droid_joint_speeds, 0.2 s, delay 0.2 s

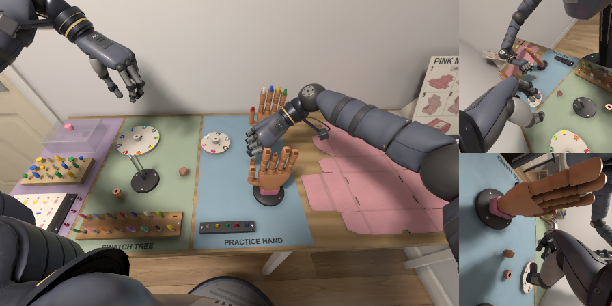R joints 83 10 -95 60 137 -72 -135, 540 87 89, 18 54 -82, -95 32 0, 16, tips 17 25 106, 17 69 107, 6 43 74, -10 40 66, -21 39 59. L joints 92 78 -70 87 126 -99 -66, 440 410 276, 0 0 -100, -8 100 0, 28, tips 15 -25 125, 24 -68 125, 7 -69 125, -10 -40 66, -21 -39 60. Torso joints 646. Base. Head 19 50. Camera 123 25 551, 61 21 -77, 32 -95 0

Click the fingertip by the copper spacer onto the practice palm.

[-0.08, -0.04, 0.01, -0.10, -0.04, -0.01, -0.07, 0.84, 0.000, 0.000, 0.000, 0.000, 0.000, 0.000, 0.000, 0.000, 0.000, 0.000, 0.000, 0.000, 0.000, 0.000, 0.000, 0.00, -0.01, 0.00, -0.01, 0.00, 0.00, 0.00, 0.71, 0.000, 0.000, 0.000, 0.000, 0.000, 0.000, 0.000, 0.000, 0.000, 0.000, 0.000, 0.000, 0.000, 0.000, 0.000, 0.000, 0.000, 0.000, 0.00, 0.00, 0.00]
